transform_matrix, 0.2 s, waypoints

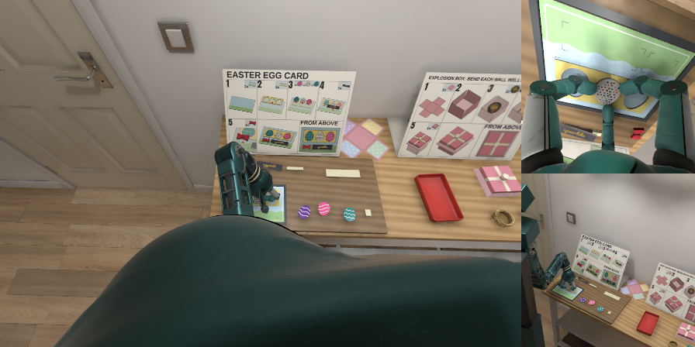R 407 -117 17, 0 0 -100, 56 83 0, 37, tips 0 -27 137, 23 13 137, -23 13 136. Base. Camera 91 -21 811, 44 -15 -88, -32 -95 0
matrix: -0.830 0.558 -0.001 0.407 0.558 0.830 0.000 -0.117 0.001 0.000 -1.000 0.017; gripper: 0.037; thumb: 0.000 -0.027 0.137; index: 0.023 0.013 0.137; middle: -0.023 0.013 0.136
base: 0.000 0.000 0.000

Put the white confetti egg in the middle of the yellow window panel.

matrix: -0.829 0.559 -0.005 0.407 0.558 0.829 0.006 -0.117 0.007 0.002 -1.000 0.014; gripper: 0.022; thumb: 0.000 -0.025 0.135; index: 0.020 0.012 0.135; middle: -0.020 0.012 0.135
